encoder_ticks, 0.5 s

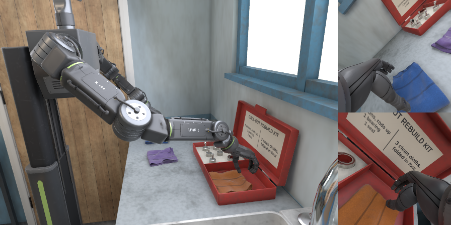R joints 45 24 -53 54 26 -38 34, 673 -222 65, 11 0 -99, 99 1 11, 27, tips 13 19 105, 17 59 105, 3 59 105, -10 59 103, -23 61 92. L joints 8 71 -56 125 5 -52 77, 369 276 81, 0 0 -100, -100 -1 0, 81, tips 12 11 103, 18 -89 104, 3 -89 105, -11 -90 102, -23 -87 86. Torso joints 850. Base. Camera 348 -926 514, 8 96 -28, 99 -9 -5
2558,2323,1443,2658,2347,1621,2434,27,13,19,105,17,59,105,3,59,105,-10,59,103,-23,61,92,2142,2852,1414,3465,2102,1461,2921,81,12,11,103,18,-89,104,3,-89,105,-11,-90,102,-23,-87,86,850,0,0,2048

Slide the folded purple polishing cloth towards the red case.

2529,2404,1447,2839,2368,1559,2427,27,13,20,105,17,59,105,3,58,105,-10,59,102,-23,60,92,2142,2852,1414,3465,2102,1461,2921,81,13,11,103,18,-89,104,3,-90,105,-11,-90,102,-23,-88,86,850,0,0,2048
